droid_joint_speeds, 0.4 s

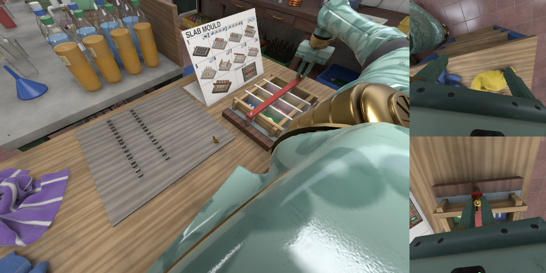R joints 123 101 -109 55 119 -111 80, 229 -781 931, -2 -1 -100, -100 -1 2, 13. L joints 82 128 -72 117 135 -107 -10, 204 578 1013, 1 0 -100, 58 82 1, 110. Torso joints 284. Base. Head -48 54. Camera 137 -55 1309, 39 -44 -81, -74 -67 0

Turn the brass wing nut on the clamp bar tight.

[0.12, 0.00, -0.08, -0.03, -0.02, -0.04, -1.52, 0.60, 0.00, 0.00, 0.00, 0.00, 0.00, 0.00, 0.00, 0.00, 0.000, 0.000, 0.000, 0.000, 0.00, 0.00]
